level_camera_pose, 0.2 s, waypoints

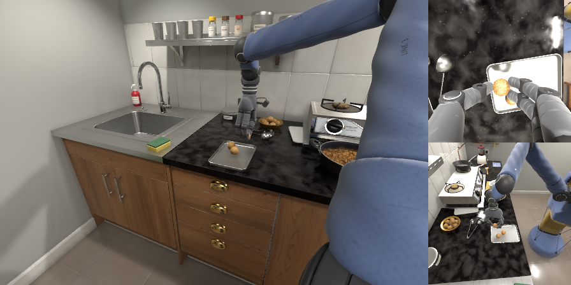R 147 338 787, 0 100 -7, -58 -5 -81, 27, tips 0 -24 176, 15 26 178, -15 25 178. Base. Head -43 26. Camera 422, 0 44 90, 100 0 0
R537585447500600493442495419027t500500500i500500500m500500500 B500500500 E500500

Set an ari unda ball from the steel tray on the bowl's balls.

R535582458500600497430497429012t500507498i500495499m500493498 E501501
